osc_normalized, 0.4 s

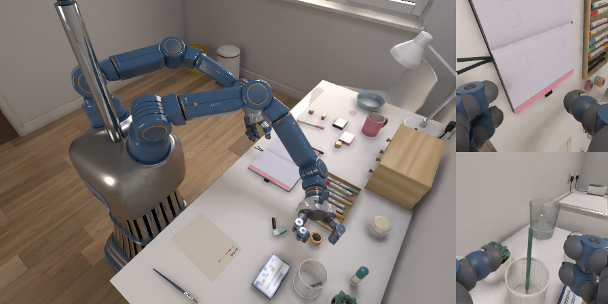R 100 -752 194, -85 -52 -12, -52 85 0, 53, tips 0 -39 110, 15 37 111, -15 37 111. L 426 -350 116, -11 -60 -79, -14 -78 61, 60, tips 0 42 116, 15 -41 118, -15 -41 118. Camera -336 -767 886, 55 43 -72, 62 -78 1

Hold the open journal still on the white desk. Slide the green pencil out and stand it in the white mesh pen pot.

done
